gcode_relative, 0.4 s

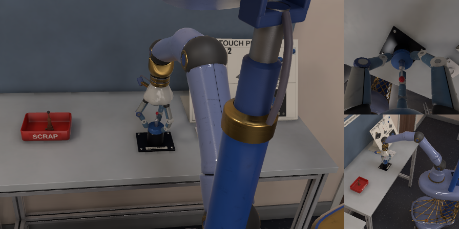R 577 -143 76, 0 1 -100, -33 -94 -1, 50, tips 0 -32 146, 30 13 146, -28 19 146. Camera -299 423 792, 68 -49 -54, -54 -84 8

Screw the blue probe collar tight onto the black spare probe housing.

G91 G1 X-5.5 Y1.1 Z65.6 A-0.3 B-1.2 C-0.8 S84.1
M100 (thumb) 0.0 -20.2 1.1
M100 (index) 16.0 13.6 1.2
M100 (middle) -17.3 7.3 1.0
